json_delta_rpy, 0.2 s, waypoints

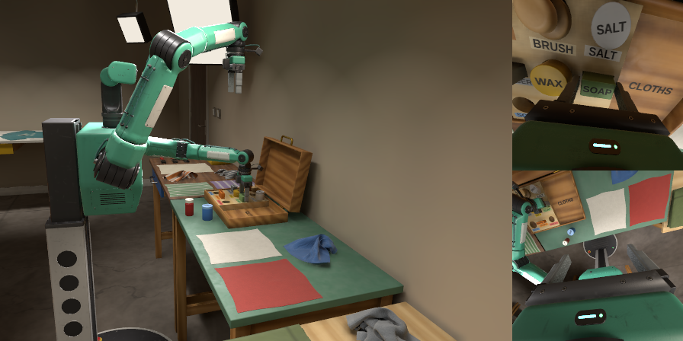R 499 -44 606, 0 0 -100, 0 -100 0, 110. L 644 306 59, 0 0 -100, 7 -100 0, 67. Base. Camera 151 -1482 648, 29 93 -24, 96 -29 3

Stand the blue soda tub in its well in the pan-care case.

{"right": {"position": {"x": 0.0, "y": 0.1, "z": 0.0}}, "left": {"position": {"x": 0.0, "y": 0.0, "z": 6.7}, "rotation": {"roll": 0.1, "pitch": 0.0, "yaw": 0.0}, "grip": 0.66}}
